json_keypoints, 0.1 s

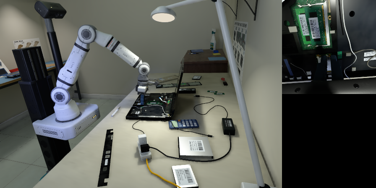R 498 213 30, -13 -2 -99, 18 -98 0, 8. Base. Camera 962 -798 505, -39 85 -35, 92 39 -9
{"arm": {"points": [513.8, 215.8, 149.1, 495.5, 226.8, 30.2, 500.6, 199.3, 30.2]}, "base": [0.0, 0.0, 0.000]}

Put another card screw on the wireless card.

{"arm": {"points": [513.8, 215.2, 148.3, 495.1, 226.8, 29.5, 500.4, 198.2, 29.4]}, "base": [0.1, 0.0, 0.000]}
